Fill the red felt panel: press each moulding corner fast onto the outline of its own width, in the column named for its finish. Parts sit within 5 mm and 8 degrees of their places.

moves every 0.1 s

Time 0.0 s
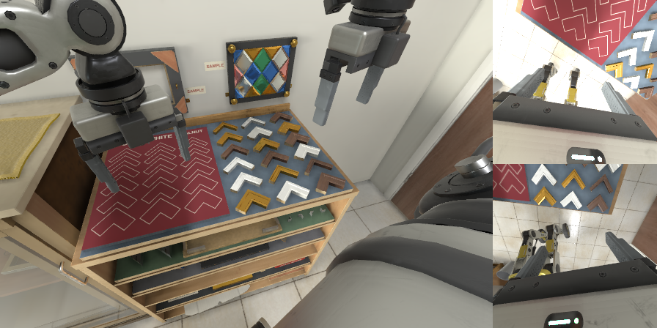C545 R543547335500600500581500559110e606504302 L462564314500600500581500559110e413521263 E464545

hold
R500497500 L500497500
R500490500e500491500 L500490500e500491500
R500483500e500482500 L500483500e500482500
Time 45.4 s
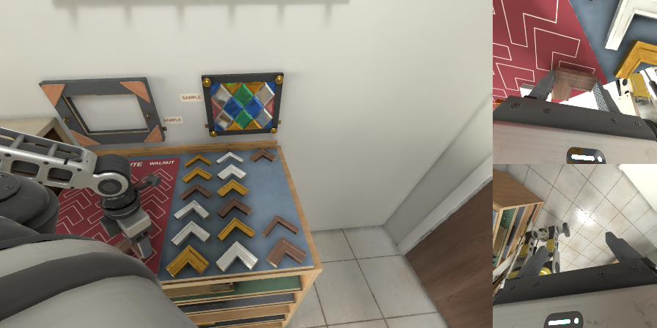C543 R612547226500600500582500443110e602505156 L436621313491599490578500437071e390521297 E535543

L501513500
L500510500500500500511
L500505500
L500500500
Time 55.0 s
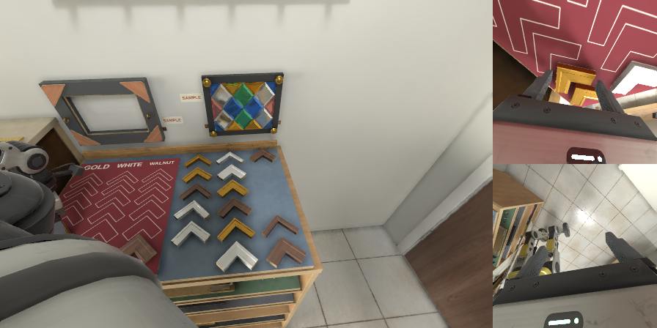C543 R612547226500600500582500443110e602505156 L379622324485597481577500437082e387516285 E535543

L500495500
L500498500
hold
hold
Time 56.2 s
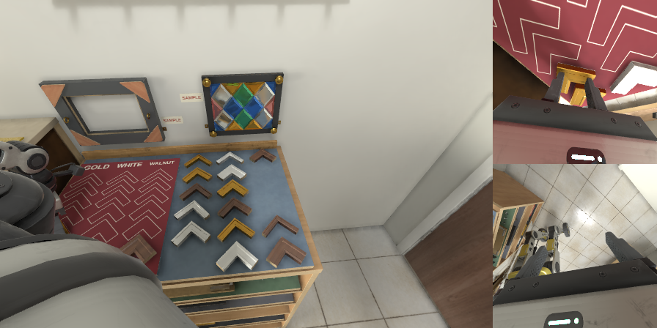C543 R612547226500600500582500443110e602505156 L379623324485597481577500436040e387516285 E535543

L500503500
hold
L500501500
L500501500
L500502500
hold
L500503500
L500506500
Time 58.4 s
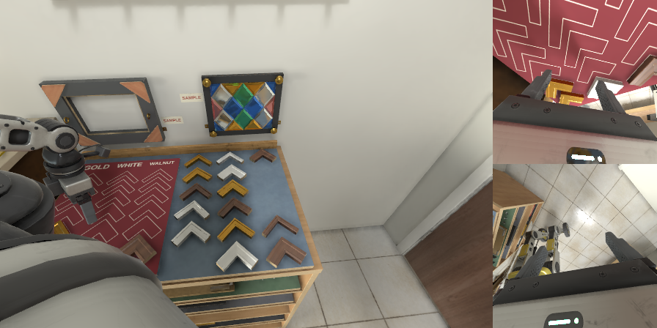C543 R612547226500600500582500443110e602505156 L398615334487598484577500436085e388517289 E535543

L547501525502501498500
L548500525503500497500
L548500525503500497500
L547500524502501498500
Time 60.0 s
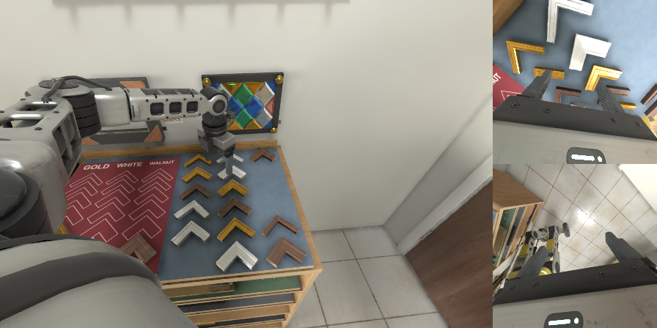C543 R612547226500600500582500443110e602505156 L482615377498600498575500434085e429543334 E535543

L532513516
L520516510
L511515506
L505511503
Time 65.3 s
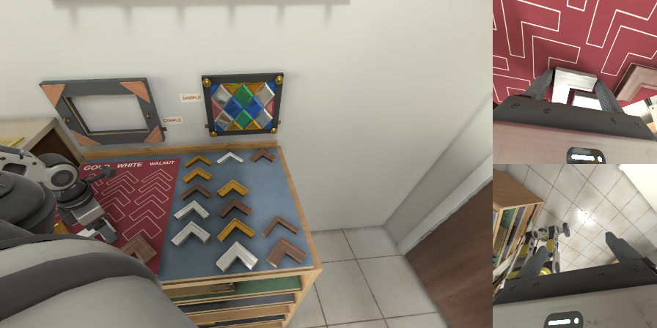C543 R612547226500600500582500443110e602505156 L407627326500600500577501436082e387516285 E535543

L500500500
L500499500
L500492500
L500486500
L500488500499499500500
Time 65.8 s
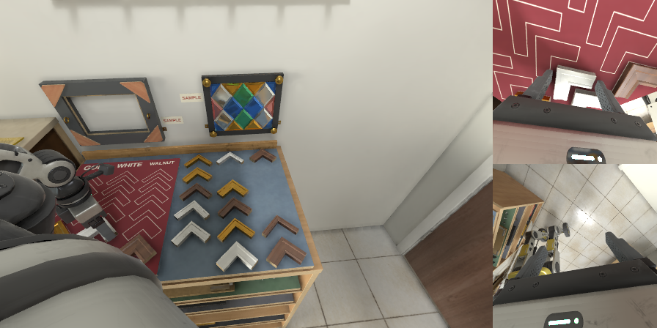C543 R612547226500600500582500443110e602505156 L407624326500600501577501436082e387514283 E535543

hold
L500499501500500500500
hold
L500499500500500500460
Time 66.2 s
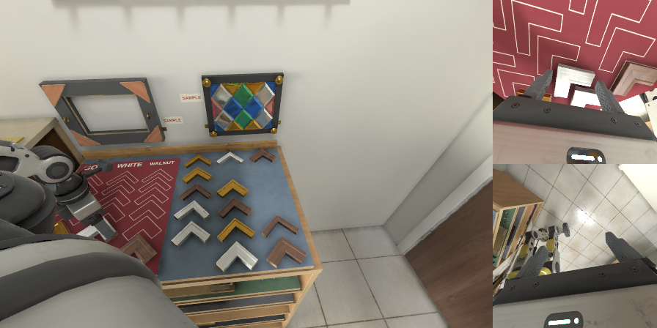C543 R612547226500600500582500443110e602505156 L407622327500600500577500437082e387514282 E535543

L500500500500500500460
L500500500500500500476
hold
L500502500
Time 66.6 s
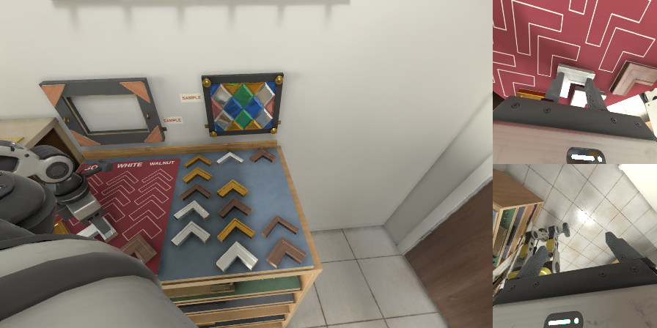C543 R612547226500600500582500443110e602505156 L407622327500600500577500437040e387514282 E535543

L500505500
L500506500
L500504500
L500502500
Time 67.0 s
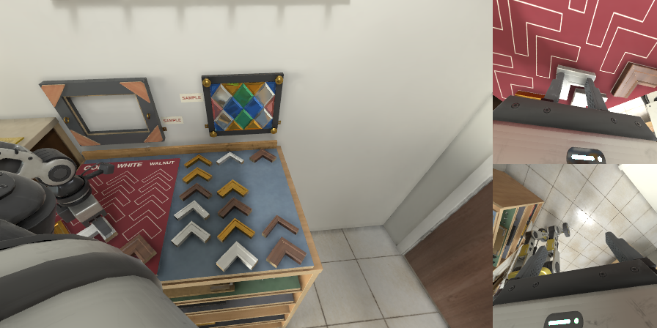C543 R612547226500600500582500443110e602505156 L407624326500600500577500437040e387515284 E535543

L500501500
L500501500
L500501500
L500502500
hold
L500504500
L500507500
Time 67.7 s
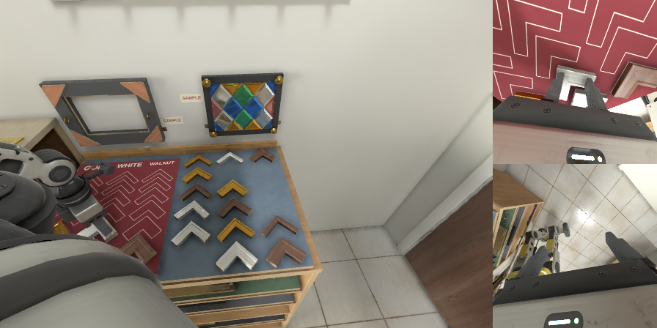C543 R612548226500600500582500443110e602505156 L407624327500600500577500437040e387515284 E535543

L500508500
hold
hold
L500498500
L501489500
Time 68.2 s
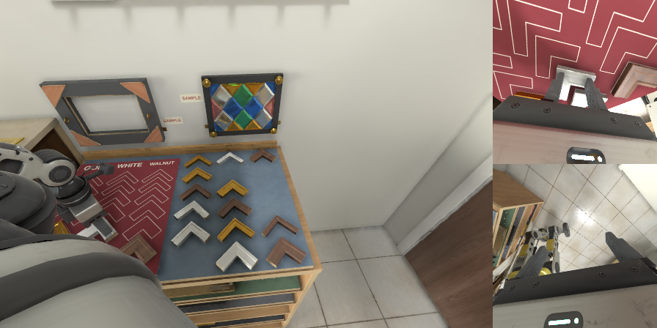C543 R612548226500600500582500443110e602505156 L407624327500600500577500437040e387515284 E535543

L505482500
L512481498
L525485497e499499495
L535489497500500500540
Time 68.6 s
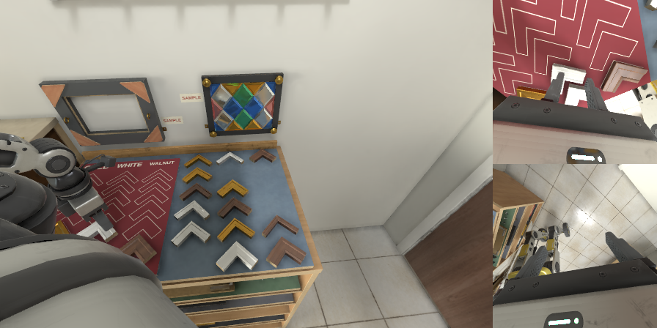C543 R612547226500600500582500443110e602505156 L413617326500600500577500437040e387512280 E535543

L544494496500500500540
L549499494500500500536
L552501495
L552500495500499499500
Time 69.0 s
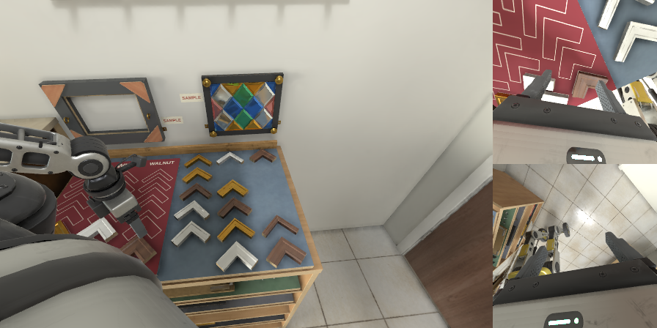C543 R612547226500600500582500443110e602505156 L434615324499600500577501436085e388517289 E535543

L551500494
L551500495
L552500495
L552500494
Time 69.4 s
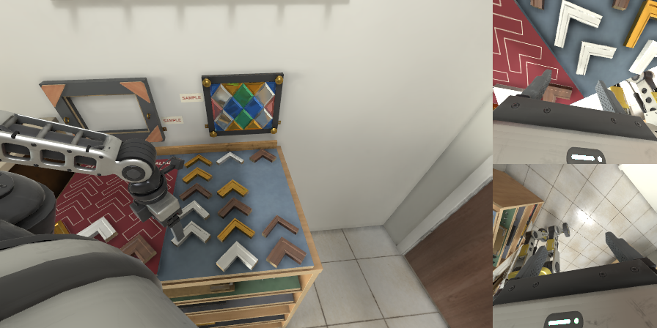C543 R612547226500600500582500443110e602505156 L456615321500600500578500437085e394527305 E535543

L551500494500499500500
L551500495
L551500495e542526537
L551501494e546523534
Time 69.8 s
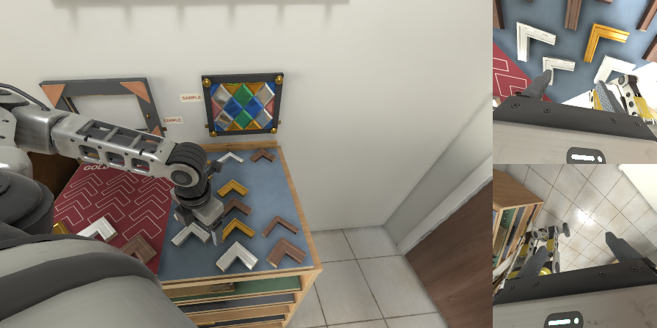C543 R612547226500600500582500443110e602505156 L476615319500600500578500438085e410540322 E535543

L551500494e549520530
L551500494
L552500495
L552500495500499500500
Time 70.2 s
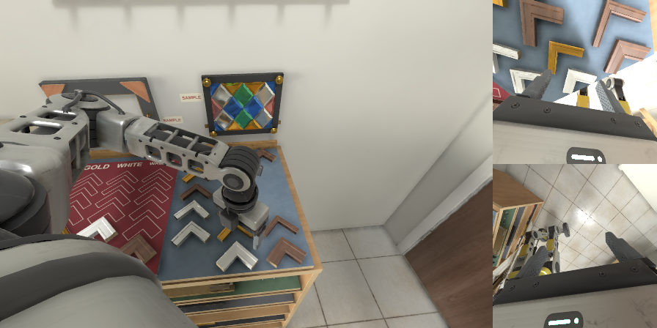C543 R612547226500600500582500443110e602505156 L501615317500600500578500438085e433548334 E535543

L551501494
L550502494
L544507495
L535512496500500499500
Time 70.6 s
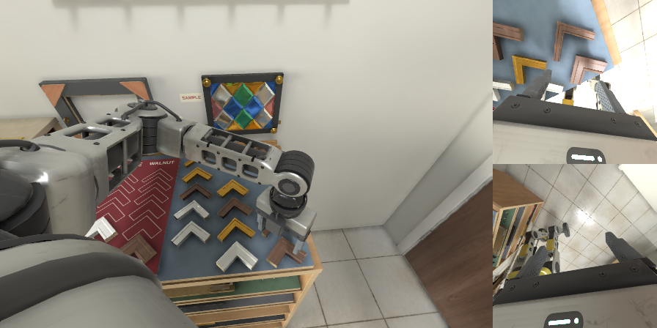C543 R612547226500600500582500443110e602505156 L523616314499600500579501439085e455554336 E535543

L522516498e523507497
L512515499
L505510500
L501506500
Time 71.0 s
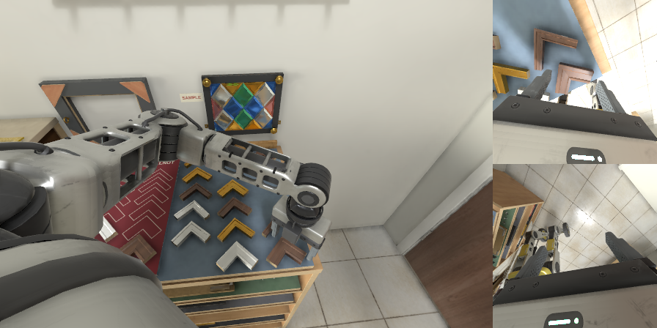C543 R612547226500600500582500443110e602505156 L529622314500600500579500439085e462557335 E535543

L500503500
hold
hold
hold
L500508500
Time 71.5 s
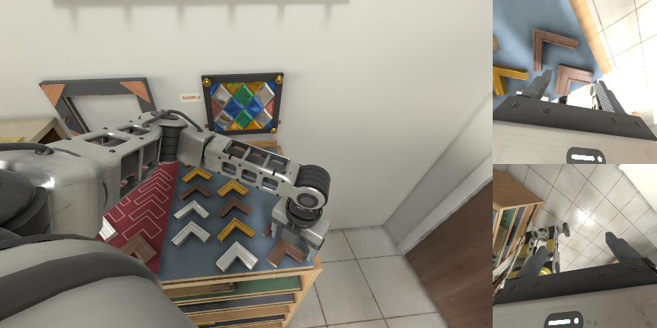C543 R612547226500600500582500443110e602505156 L530623314500600500579500439085e462557335 E535543

L500516500
L500516500
L500511500
L500506499
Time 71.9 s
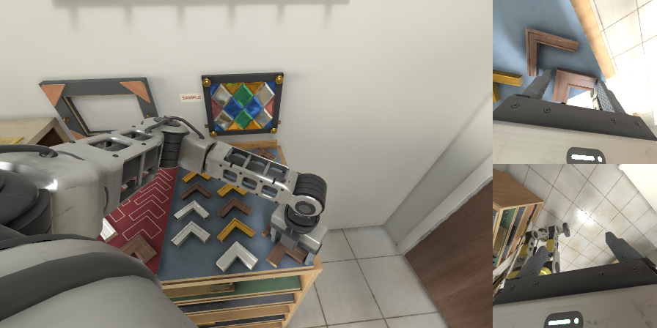C543 R612547226500600500582500443110e602505156 L530629314500600500579500439085e462560334 E535543

hold
hold
L500500500500500500476
hold
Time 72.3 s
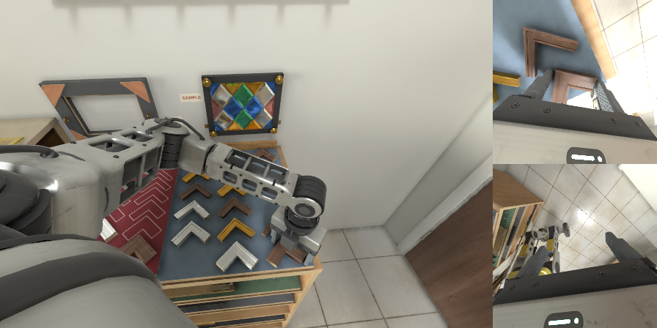C543 R612547226500600500582500443110e602505156 L530630313500600500579500439071e462560334 E535543

hold
hold
L500498501
L498490501
L496480501
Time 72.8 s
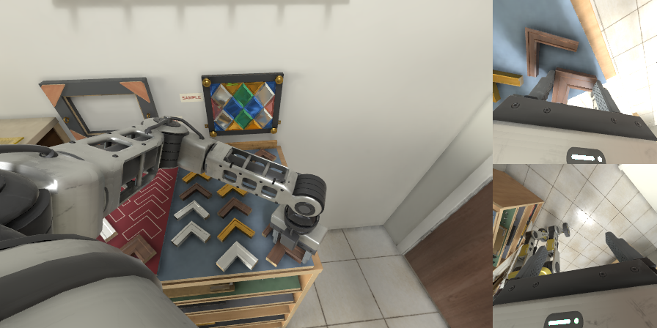C543 R612547226500600500582500443110e602505156 L529628314500600500579500439071e461559334 E535543

L489473502
L479471503
L466477505
L455486508e454483501
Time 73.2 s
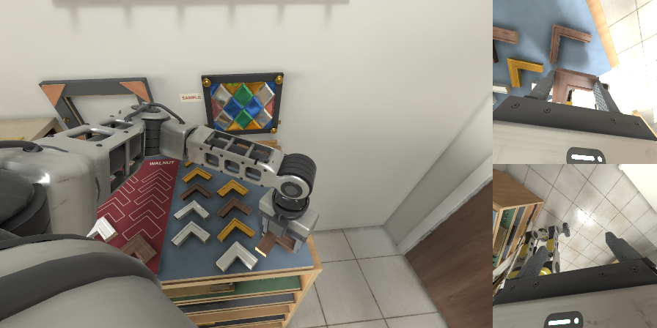C543 R612547226500600500582500443110e602505156 L520617315500600500579500439071e451554336 E535543

L450494509500501500500
L450499508
L449501508
L449500508
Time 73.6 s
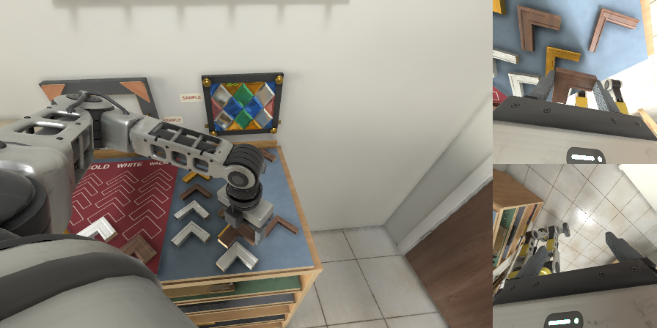C543 R612547226500600500582500443110e602505156 L501615318501600500578500438071e428547332 E535543

L449500508
L449500509500501501500
L449500509
L449500509
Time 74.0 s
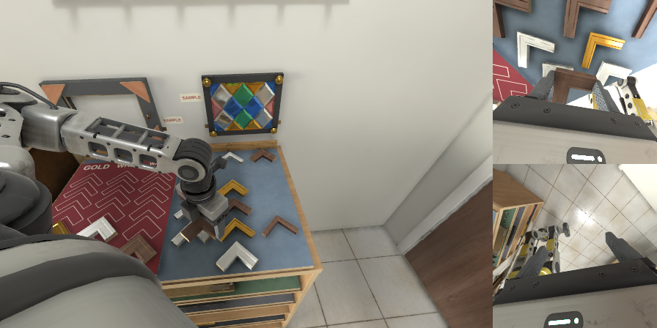C543 R612547226500600500582500443110e602505156 L478615322500600500578500437071e407538320 E535543

L449500508
L449500508
L449501509
L450501509e480480464
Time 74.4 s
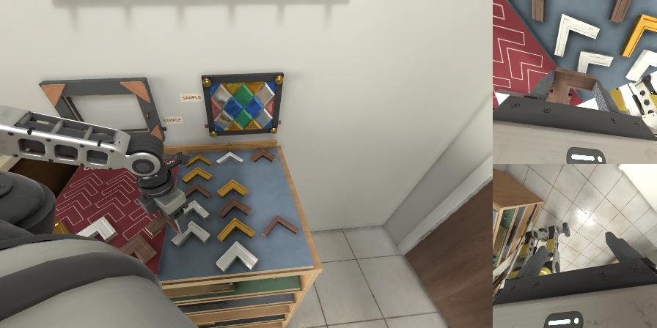C543 R612547226500600500582500443110e602505156 L453615326500600500578500437071e394526304 E535543

L456504507500501500500
L464508506500501500500
L474511504
L484512503
